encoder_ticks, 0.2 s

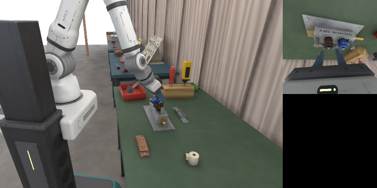R joints 93 21 140 117 23 30, 117 -446 965, 32 -49 -81, 83 56 0, 38. Torso joints 552. Base. Camera -617 -439 1310, 91 11 -41, 12 -99 2
3101,2287,3636,3380,2306,2390,38,552,0,0,2048

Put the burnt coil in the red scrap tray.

3105,2319,3637,3440,2323,2320,38,552,0,0,2048
